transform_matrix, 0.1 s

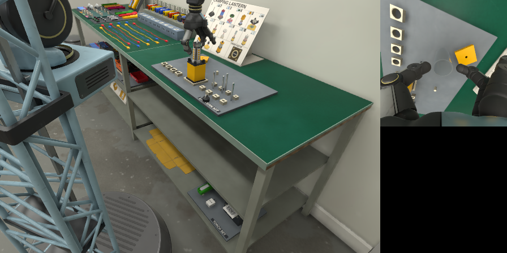R 776 -133 889, 2 -1 -100, 95 -30 3, 57, tips 0 -41 165, 30 124 157, 0 40 167, -30 125 157. Camera -335 -523 1288, 75 27 -60, 36 -93 2
matrix: 0.305 0.952 0.024 0.776 0.952 -0.304 -0.010 -0.133 -0.003 0.026 -1.000 0.889; gripper: 0.057; thumb: 0.000 -0.041 0.165; index: 0.030 0.124 0.157; middle: 0.000 0.040 0.167; ring: -0.030 0.125 0.157

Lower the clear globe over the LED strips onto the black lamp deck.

matrix: 0.305 0.952 0.025 0.776 0.952 -0.304 -0.011 -0.133 -0.003 0.027 -1.000 0.878; thumb: 0.000 -0.041 0.164; middle: 0.000 0.039 0.167
